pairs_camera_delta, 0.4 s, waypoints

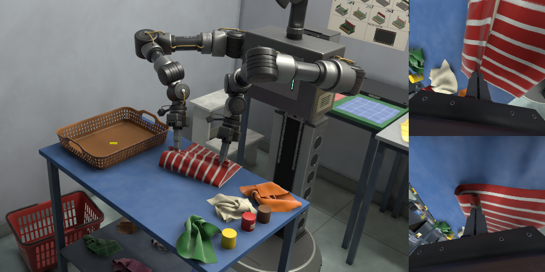R -104 37 1792, -1 100 -3, 37 3 93, 2. L 66 86 1723, -24 97 7, 37 3 93, 2. Base. Camera 947, 7 -88 -47

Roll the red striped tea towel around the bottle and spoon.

R: position x=+0 y=+0 z=+0 grip=-2 | L: position x=+0 y=+1 z=+0 rotation rx=+0.0 ry=-0.1 rz=+0.0 grip=+32 | base forward=+0 left=+0 turn_left=+0.0
